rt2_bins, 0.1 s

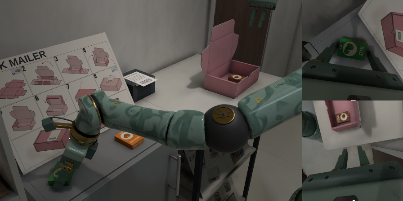R 541 -350 206, 0 36 -93, 100 1 0, 29. L 581 646 19, 36 30 -88, 64 -77 0, 90. Base. Camera 33 927 542, 58 -65 -49, -75 -66 -1

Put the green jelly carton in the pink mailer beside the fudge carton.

0 128 128 128 128 128 128 188 128 128 128 128 128 128 98 128 128 128
